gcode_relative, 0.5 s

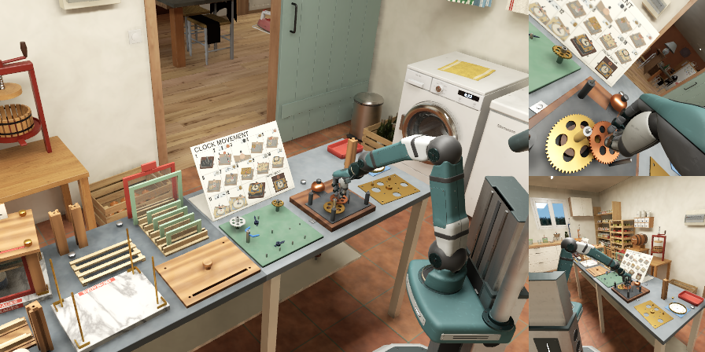R 330 -448 82, -1 -2 -100, 52 -85 1, 5, tips 15 36 124, 21 55 126, 4 56 125. Base. Camera 703 1196 1186, -4 -85 -53, -100 2 3

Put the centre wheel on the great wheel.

G91 G1 X0.1 Y0.0 Z-2.2 A0.0 B0.0 C0.0 S24.5
M100 (thumb) -1.0 -17.7 0.4
M100 (index) 0.3 18.6 0.3
M100 (middle) -0.3 15.0 0.3
